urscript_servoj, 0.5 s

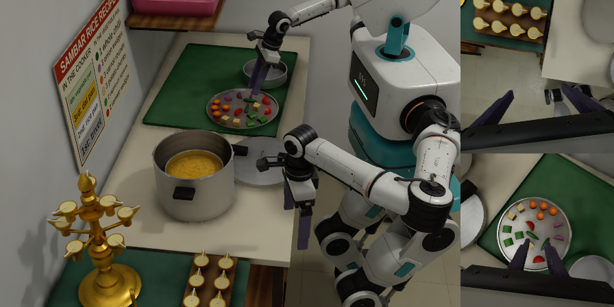R joints 77 109 -88 123 -97 60 14, 349 -480 86, 34 2 -94, 5 -100 0, 40. L joints 106 63 -99 119 -81 91 -125, 390 275 158, 0 0 -100, 0 -100 0, 128. Torso joints 302. Base. Camera 684 1256 1190, -11 -78 -62, -99 16 -3
servoj([1.3492, 1.8996, -1.5357, 2.1554, -1.6904, 1.0444, 0.2364]) # right
rq_move(175) # right
servoj([1.8502, 1.1065, -1.7278, 2.0741, -1.4166, 1.5921, -2.1814]) # left
rq_move(0) # left
set_torso([0.302])
set_base([0.000, 0.000, 0.0000])

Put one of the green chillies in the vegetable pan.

servoj([1.2955, 1.8356, -1.5771, 2.1285, -1.8896, 1.0273, 0.7170]) # right
rq_move(193) # right
set_base([0.000, 0.000, 0.0003])
